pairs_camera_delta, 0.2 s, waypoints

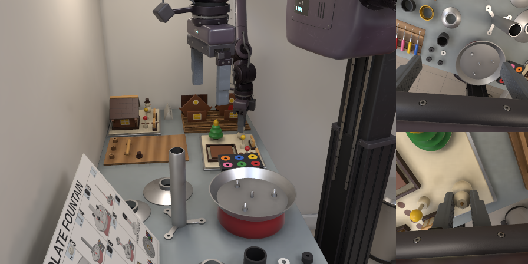R 162 -17 1428, 0 91 42, 31 -40 86, 21. L 21 -83 723, 1 90 43, -36 -40 84, 110. Base. Camera 665, 0 -90 -43

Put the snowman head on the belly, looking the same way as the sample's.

R: position x=+0 y=+5 z=+3 rotation rx=+0.0 ry=+0.0 rz=+0.0 grip=-4 | L: position x=+0 y=+0 z=+0 rotation rx=+0.1 ry=+0.0 rz=+0.0 | base forward=+0 left=+0 turn_left=+0.0
